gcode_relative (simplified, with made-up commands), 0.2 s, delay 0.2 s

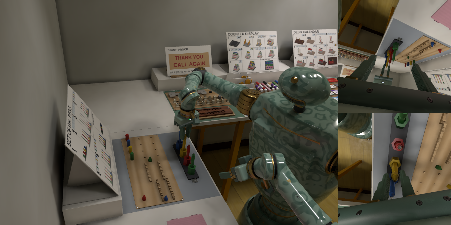R 365 -346 124, 0 0 -100, 99 12 0, 24. L 385 -7 197, -2 -71 -71, 100 -2 0, 80. Base. Camera 990 510 901, -45 -72 -53, -87 50 5

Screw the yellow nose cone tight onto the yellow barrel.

T1 G91 G1 X0.1 Y-0.1 Z-0.1 A-0.1 B0.0 C6.6 S12.5
